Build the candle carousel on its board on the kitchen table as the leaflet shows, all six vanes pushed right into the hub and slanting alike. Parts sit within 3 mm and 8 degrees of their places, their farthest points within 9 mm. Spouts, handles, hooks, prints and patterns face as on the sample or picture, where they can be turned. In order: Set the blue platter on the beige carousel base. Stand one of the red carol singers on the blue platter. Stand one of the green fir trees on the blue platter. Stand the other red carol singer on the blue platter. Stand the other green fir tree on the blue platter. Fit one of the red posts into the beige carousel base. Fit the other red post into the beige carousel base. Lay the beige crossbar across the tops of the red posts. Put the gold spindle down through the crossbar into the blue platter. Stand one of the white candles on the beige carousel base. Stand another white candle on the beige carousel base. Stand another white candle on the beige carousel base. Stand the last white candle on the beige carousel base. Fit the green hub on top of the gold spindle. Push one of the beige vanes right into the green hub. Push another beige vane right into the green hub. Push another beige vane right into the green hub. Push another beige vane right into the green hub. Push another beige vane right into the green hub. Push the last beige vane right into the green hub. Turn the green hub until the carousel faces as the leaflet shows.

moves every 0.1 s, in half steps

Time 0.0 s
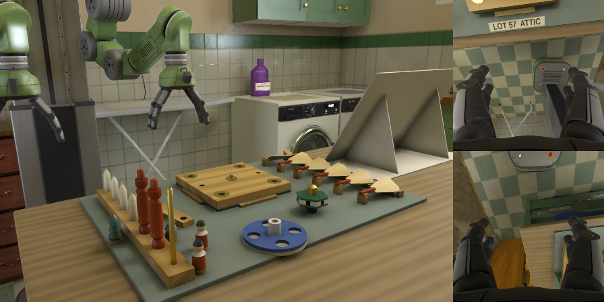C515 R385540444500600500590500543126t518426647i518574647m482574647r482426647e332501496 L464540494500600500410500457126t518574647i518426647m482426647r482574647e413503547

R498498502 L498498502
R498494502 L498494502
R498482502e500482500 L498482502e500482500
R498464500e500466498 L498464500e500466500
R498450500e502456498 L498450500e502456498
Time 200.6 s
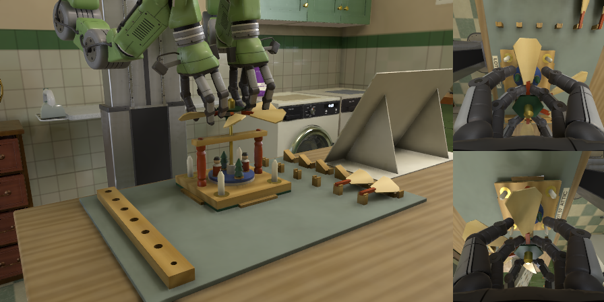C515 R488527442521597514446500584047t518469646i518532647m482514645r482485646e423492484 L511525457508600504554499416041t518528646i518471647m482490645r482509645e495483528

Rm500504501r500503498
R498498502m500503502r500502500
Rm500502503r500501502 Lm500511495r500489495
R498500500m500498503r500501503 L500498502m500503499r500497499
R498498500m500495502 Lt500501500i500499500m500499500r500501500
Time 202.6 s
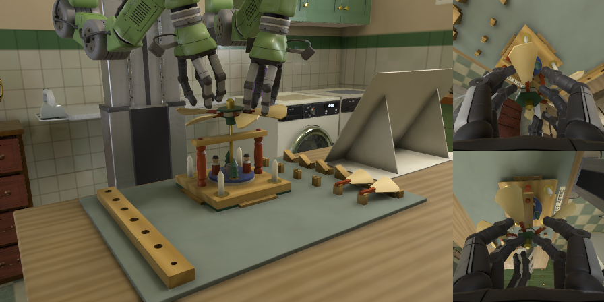C515 R487518441521597514446500584047t518469646i518532647m482514647r482485647e423487484 L515523443484598506465500406041t518529646i518472647m482472646r482528646e503478512

L496482476493542487500
L515470487488508479500
L536466495488474475500
L552478495492450483500
L566498494495438490500
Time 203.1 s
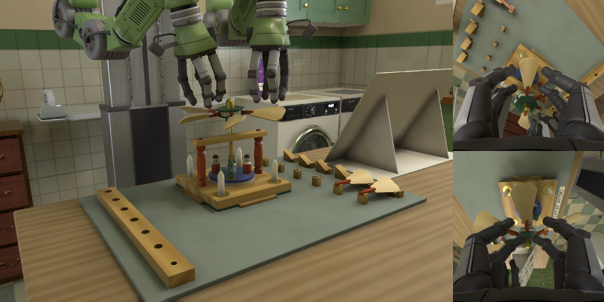C515 R487518441521597514446500584047t518469646i518532647m482514647r482485647e423486484 L521517439500600500467500405041t518529646i518472647m482472646r482528646e503479510

L578520497497436494500
L582538501500440496500
L579556505500448498500
L575566511500458496500
L572572514500464496500
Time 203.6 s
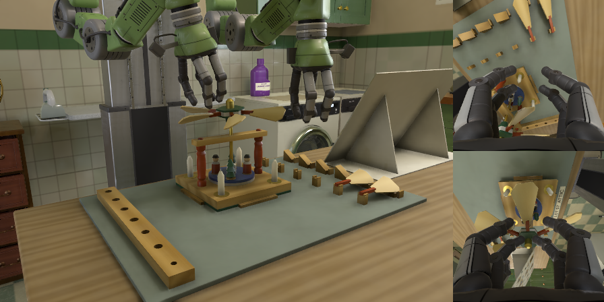C515 R487518441521597514446500584047t518469646i518532647m482514647r482485647e423487484 L543529439504600501519500402041t518529646i518472647m482472646r482528646e511483508

L568576516500466496500
R498498502 L568578514500468496500
L567576512498470498500
L559574513498472498500
L549574512500476496500
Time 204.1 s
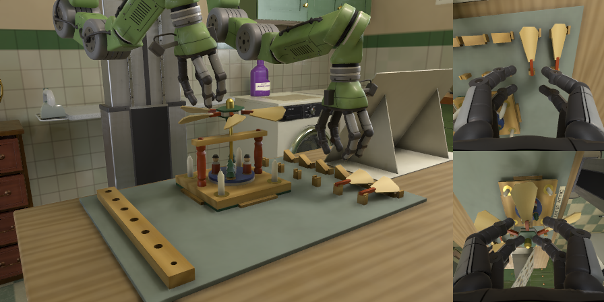C515 R487518441521597514446500584047t518469646i518532647m482514647r482485647e423486484 L562550442504600503548501412041t518529646i518472647m482472646r482528646e519489507

L531568507500486496500
L514558505498492498500
L504544504
L498528502
L498512502
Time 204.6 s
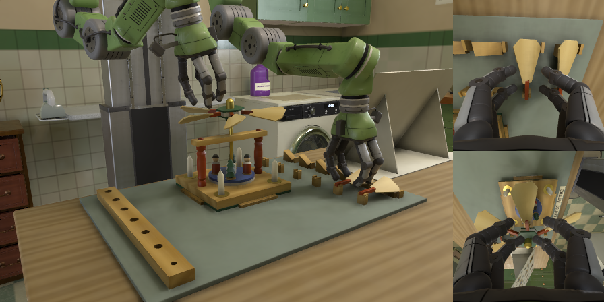C515 R487518441521597514446500584047t518469646i518532647m482514647r482485647e423486484 L567564443505600503555500416041t518529646i518472647m482472646r482528646e522491506

hold
hold
hold
L496500502502500500500
L494502503
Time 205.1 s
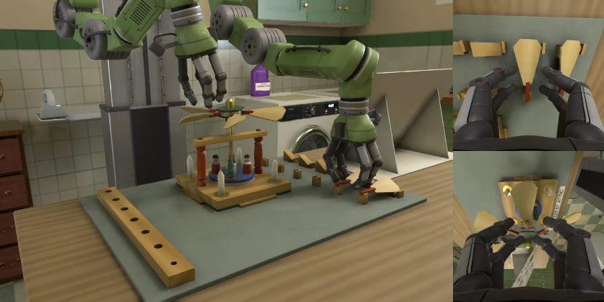C515 R487518441521597514446500584047t518469646i518532647m482514647r482485647e423486484 L567565443505600504554500416041t518529646i518472647m482472646r482528646e522491505

hold
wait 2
Lm500510502r500492503
Lm500515498r500485498
Lm500516497r500484497
Lm500517494r500482494
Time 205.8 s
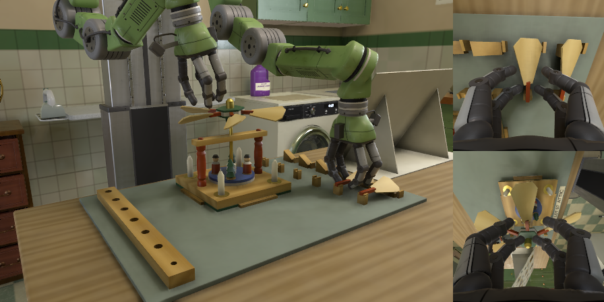C515 R487518441521597514446500584047t518469646i518532647m482514647r482485647e423486484 L566565443505600504554500416041t518529646i518472647m482485646r482516646e521491505

Lm500515495r500485495
Lm500513496r500487496
Lm500515494r500485494
hold
hold
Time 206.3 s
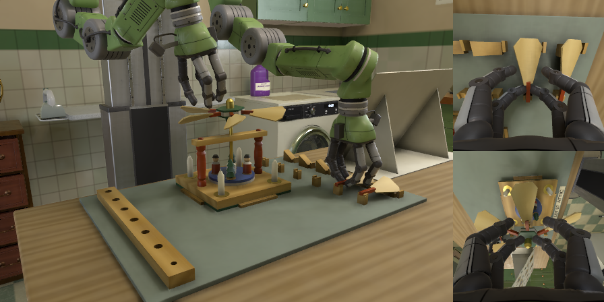C515 R487518441521597514446500584047t518469646i518532647m482514647r482485647e423486484 L566565443505600504554500416040t518529646i518472647m482491645r482509645e521491505

R498506500 L498486502
R498516500 L496472504e500502502
R498528498500500498500 L491454509e495502509
R498536498 L481438516e487498515
R498530500 L461434532e473506531
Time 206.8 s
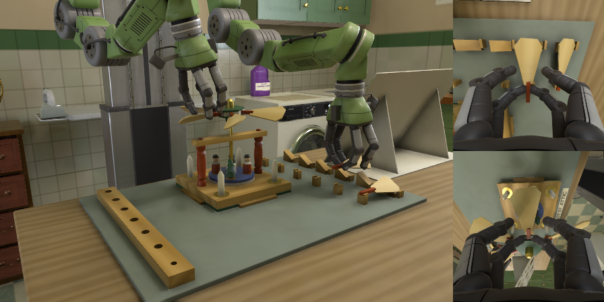C515 R487525440522597514446500584047t518469646i518532647m482514647r482485647e423490484 L564554446506600503554500416040t518529646i518472647m482491645r482509645e519492508

R498520502 L440442548
R498510502 L429450557
L427452557502498500500
L429452557
L429452555502498502500
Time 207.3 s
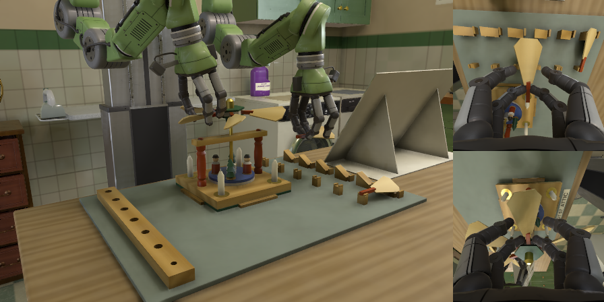C515 R487527441522597514446500584047t518469646i518532647m482514647r482485647e422492484 L545540460507600503555499417040t518529646i518472647m482491645r482509645e507494524

L428452551
L426452545502498502500
L420450521
L419452497
L426464479
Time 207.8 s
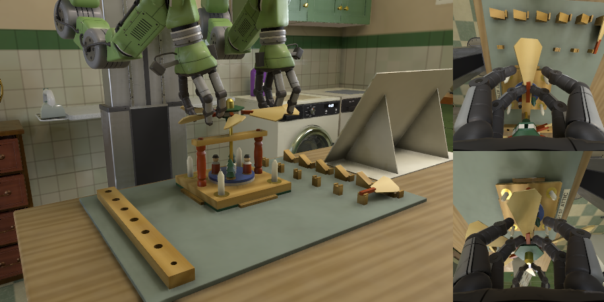C515 R487527441522597514446500584047t518469646i518532647m482514647r482485647e423492484 L525527466507600503556499417040t518529646i518472647m482491645r482509645e498488534

L435476468
L453488472
L472496482
L487498493
hold
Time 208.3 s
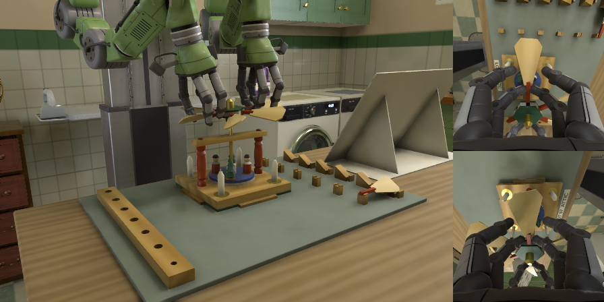C515 R487527440522597514446500584047t518469646i518532647m482514647r482485647e423492484 L516525460506600504556500417040t518529646i518472647m482491645r482509645e496484530

hold
hold
L498500502
hold
hold
L500500502
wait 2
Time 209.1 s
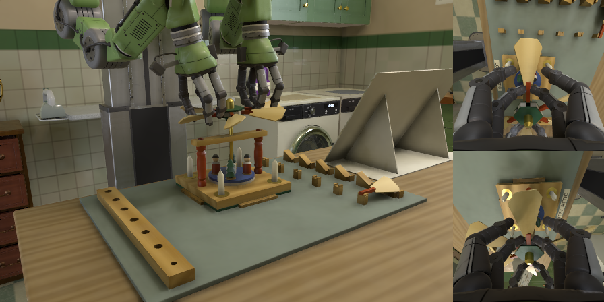C515 R487527441522597514446500584047t518469646i518532647m482514647r482485647e423492484 L516525460506600504556500417040t518529646i518472647m482491645r482509645e496484530

hold
R502498504 L494498497502500498500
R507498505502498500500 L489498493502500496500
R505500506 L487498491
R503500506500500500500 L487498493
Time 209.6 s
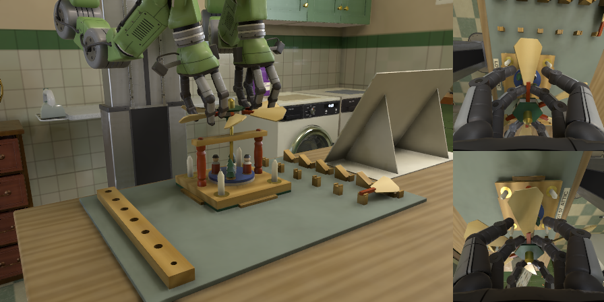C515 R488527441522596515445500584047t518469646i518532647m482514647r482485647e423492484 L514525458508600505556500417040t518529646i518472647m482491645r482509645e496483529

R503498506 L485500493500502500500
R505498508m500501499 L483500493
R505498510 L483500493500502500500
R503498510m500502499 L483500493498502500500
L488500495
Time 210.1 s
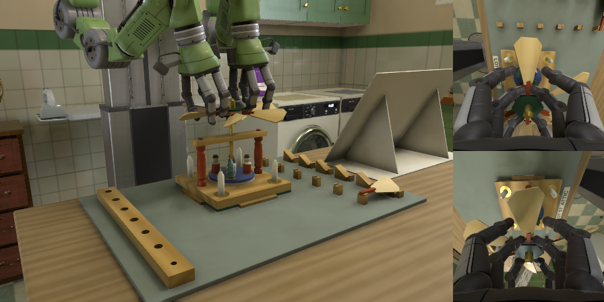C515 R489527442522597514445500584047t518469646i518532647m482515646r482486646e423492484 L511526457509599505555499416040t518529646i518472647m482491645r482509645e495483527

R501498506m500502501
R498498504m500502502r500499501 L496498500
R496498502 L498498502
L500500502
R498500502m500499500
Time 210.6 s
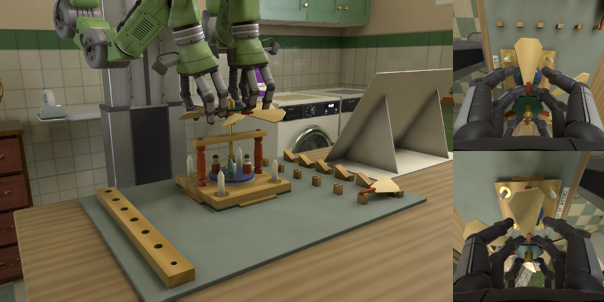C515 R488527442522597514445500584047t518469646i518532647m482516647r482485647e423492484 L511526457508600505555499416040t518529646i518472647m482491645r482509644e495484528

Rm500497499r500500499
Rm500498499r500501498
L498498502m500511495r500489495
Lm500504499r500496499
R498496500r500500501 L500498502t500501500i500499500m500499500r500501500
R496490500m500501500 Lt500502500i500498500m500499500r500501500
R496484500 Lt500503500i500497500m500498500r500502500
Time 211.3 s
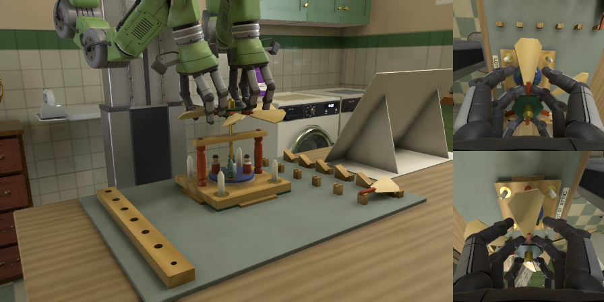C515 R488526442522596515445500584047t518469646i518532647m482514646r482486646e423491484 L511526457508600504555499416042t518529646i518471647m482489645r482511645e495484528

R498472500 Lt500503500i500497500m500498500r500502500
R498462500 L500500502500502502500t500501500
R496466500 L504498502497508508500t500499500i500501500m500495500r500505500
R496476502 L508494499491514517500t500498500i500503500m500489501r500511501
L514492495484526528500t500497500m500487501r500514501
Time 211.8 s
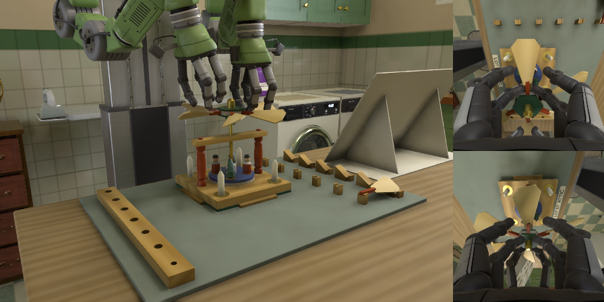C515 R487518441522596514445500584047t518469646i518532647m482515646r482486647e423487483 L512525456502600501550500413045t518531646i518470647m482483645r482516645e496484528

R500496502 L519492490483538536500m500489501r500511501
L520490480490550525500
L515490470497560510500
Re500502500 L505494463500564502500e515472448
Re500504500 L499496462500564498500e510470451
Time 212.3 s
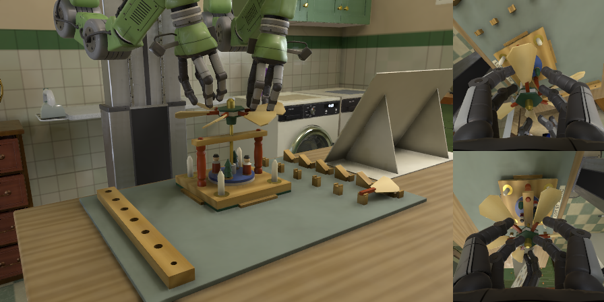C515 R488518441522597514445500584047t518469646i518532647m482515646r482486647e423487483 L516523450482598500503501400041t518528646i518472647m482473646r482527646e502481520

L493496465498564498500
L489498469498564498500
L487492471498558496500
L492486475495548490500
L512472479488514483500
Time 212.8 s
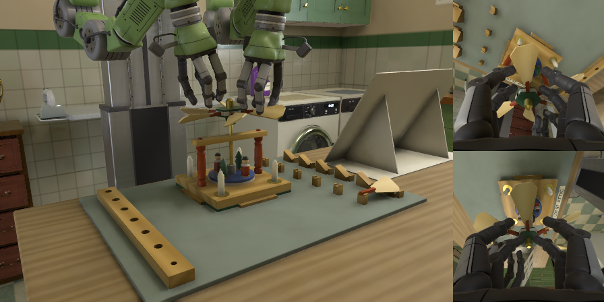C515 R487518441522597514445500584047t518469646i518532647m482515646r482486647e423487483 L514522440488599507449500414041t518528646i518472647m482473646r482527646e502478509

L535464483484478479500
L554474477489454489500
L569490468494442501500
L579500463495436507500
L583508462493436509500r500501500
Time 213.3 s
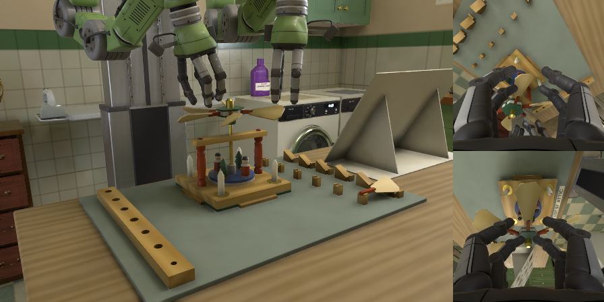C515 R487518441522597514445500584047t518469646i518532647m482515646r482486647e423487483 L529517432494600497488496401041t518528646i518472647m482473646r482527646e508476504

L586524470491440507500
L587538480490444505500
L582554493492456505500e540528494
L577566503494466503500
L571574510494474501500
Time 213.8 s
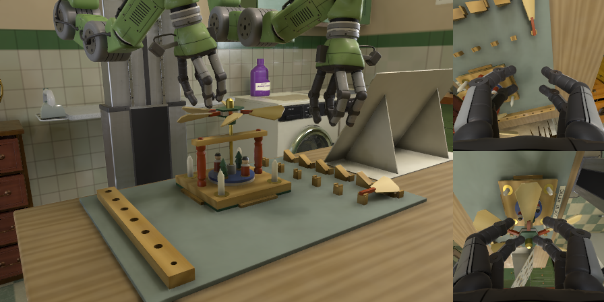C515 R487518441522597514445500584047t518469646i518532647m482515646r482486647e423488483 L552529427492599488533492406041t518528646i518472647m482473646r482528646e520480501

L569574510494478501500
L567580512496480500500
L565580512496480500500
L559578511496482498500
L549574510496486498500
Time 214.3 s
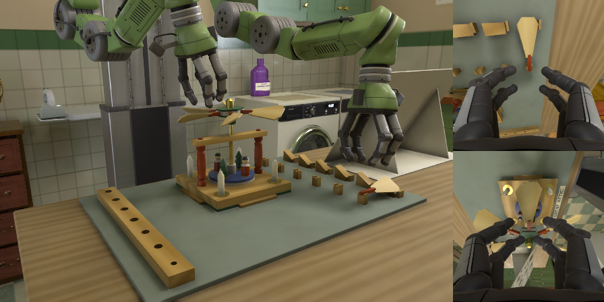C515 R487518441522597514445500584047t518469646i518532647m482515646r482486647e424487483 L571551429493598484550489414041t518528646i518472647m482473646r482528646e529484501

L531568507498490498500
L515560507498494498500
L504546504
L500530504
L498514502
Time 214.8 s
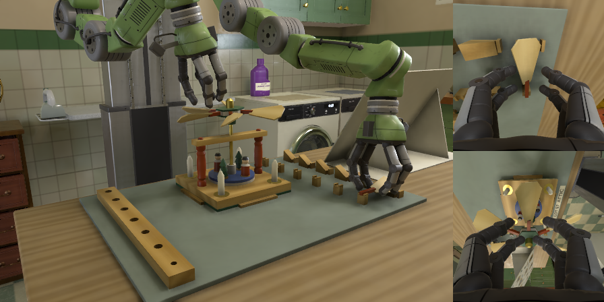C515 R487518441522597514445500584047t518469646i518532647m482515646r482486647e424487483 L576565430495598483554488417041t518528646i518472647m482473646r482528646e532485500

hold
hold
hold
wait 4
L496498504500500502500
L497498506
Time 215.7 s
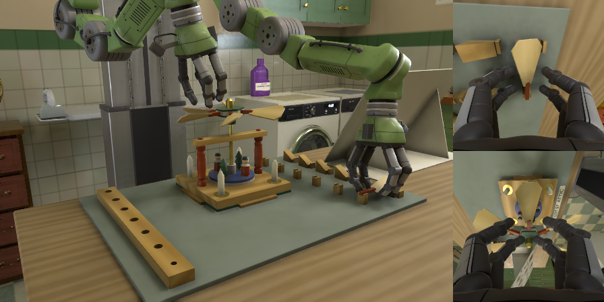C515 R487518441522597514445500584047t518469646i518532647m482515646r482486647e424487483 L575566430494598482554488417041t518528646i518472647m482473646r482528646e532485500

hold
hold
hold
Lm500508502r500491502
Lm500515498r500485498
Lm500516497r500484497
